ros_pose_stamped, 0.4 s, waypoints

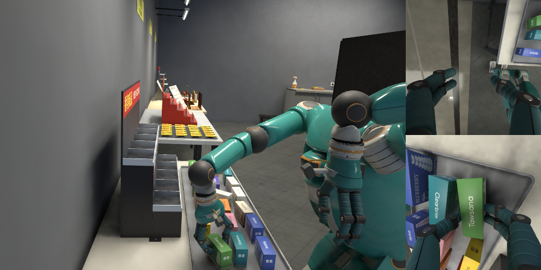R 480 140 773, -26 -8 -96, 91 30 -28, 33, tips 0 -24 145, 12 26 146, -12 26 146. L 302 437 992, 0 0 -100, 1 -100 0, 62, tips 0 40 145, 12 -39 146, -12 -39 146. Base. Camera 638 997 1293, -11 -97 -21, -99 10 6
right_pose: {position: {x: 0.4800, y: 0.1396, z: 0.7734}, orientation: {x: -0.582, y: -0.801, z: 0.111, w: 0.084}}
right_gripper: {position: 0.0333}
right_thumb: {thumb_x: 0.0000, thumb_y: -0.0243, thumb_z: 0.1449}
right_index: {index_x: 0.0115, index_y: 0.0261, index_z: 0.1462}
right_middle: {middle_x: -0.0115, middle_y: 0.0260, middle_z: 0.1462}
left_pose: {position: {x: 0.3021, y: 0.4368, z: 0.9920}, orientation: {x: -1.000, y: -0.005, z: 0.000, w: 0.000}}
left_gripper: {position: 0.0621}
left_thumb: {thumb_x: 0.0000, thumb_y: 0.0403, thumb_z: 0.1454}
left_index: {index_x: 0.0115, index_y: -0.0389, index_z: 0.1462}
left_middle: {middle_x: -0.0115, middle_y: -0.0389, middle_z: 0.1462}
base: {forward: 0.0000, left: 0.0000, turn_left: 0.000}

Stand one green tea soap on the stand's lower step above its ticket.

right_pose: {position: {x: 0.4823, y: 0.1344, z: 0.8113}, orientation: {x: -0.581, y: -0.802, z: 0.111, w: 0.084}}
right_gripper: {position: 0.0183}
right_thumb: {thumb_x: 0.0000, thumb_y: -0.0142, thumb_z: 0.1420}
right_index: {index_x: 0.0115, index_y: 0.0178, index_z: 0.1447}
right_middle: {middle_x: -0.0115, middle_y: 0.0179, middle_z: 0.1441}
left_gripper: {position: 0.0617}
left_thumb: {thumb_x: 0.0000, thumb_y: 0.0397, thumb_z: 0.1460}
left_index: {index_x: 0.0115, index_y: -0.0383, index_z: 0.1459}
left_middle: {middle_x: -0.0115, middle_y: -0.0383, middle_z: 0.1459}
base: {forward: 0.0000, left: -0.0001, turn_left: 0.000}
